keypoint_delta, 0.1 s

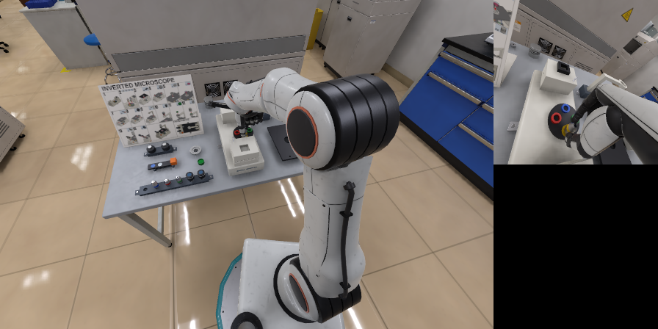R -7 598 649, -1 100 -1, 27 2 96, 12, tips 22 42 176, 23 88 177, 10 63 99, -14 59 88, -31 58 80. Base. Camera 1435, 0 80 60, 100 0 0

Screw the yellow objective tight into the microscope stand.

R500500500502500504499500495t486504500i513497500m500500500r500500500l501500500
